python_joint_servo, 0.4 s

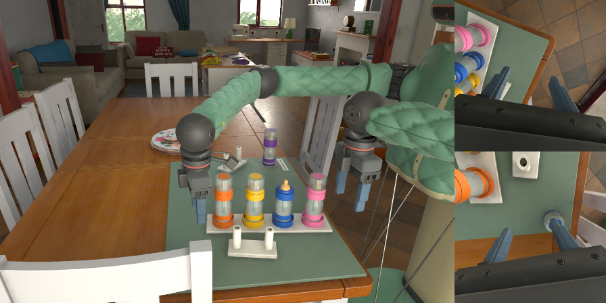R joints 92 5 -93 66 -87 88 -123, 895 174 924, -1 0 -100, -7 100 0, 67. L joints 104 65 -98 135 -83 90 -107, 548 270 985, 0 0 -100, -7 100 0, 69. Torso joints 590. Base. Camera 958 870 1393, -17 -90 -40, -98 18 1
right.servo_j([1.605, 0.079, -1.625, 1.147, -1.519, 1.536, -2.140])
right.gripper.move(0.067)
left.servo_j([1.816, 1.140, -1.702, 2.349, -1.440, 1.566, -1.874])
left.gripper.move(0.069)
torso.move(0.590)
base.move(0.000, 0.000, 0.000)

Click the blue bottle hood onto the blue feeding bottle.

right.servo_j([1.544, -0.075, -1.648, 0.887, -1.550, 1.486, -2.244])
left.servo_j([1.817, 1.139, -1.702, 2.350, -1.440, 1.566, -1.872])
